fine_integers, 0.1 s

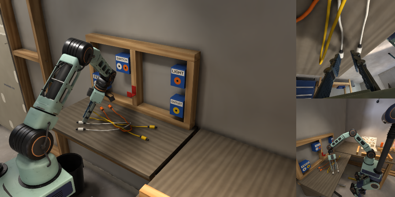R 432 285 54, -39 31 -87, -62 -78 0, 35. Camera -233 -777 776, 66 60 -45, 66 -75 -1
43246,28514,5406,-27226,9528,7264,3489

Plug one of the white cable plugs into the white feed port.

42704,28669,5487,-27234,9528,7273,3489
